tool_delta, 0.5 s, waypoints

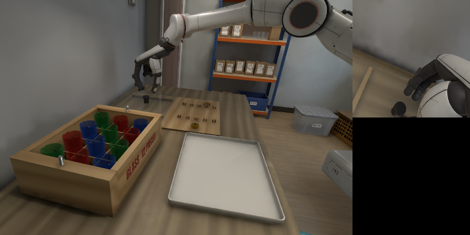R -113 277 896, -1 100 -1, -90 0 43, 42, tips 21 34 177, 33 98 178, 9 98 178, -14 57 94, -30 55 85. Base. Camera 376, 2 42 91, 100 -6 0

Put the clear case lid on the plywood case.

R501503550500499501499t500500500i500500500m500500500r500500500l500500500 B500500500
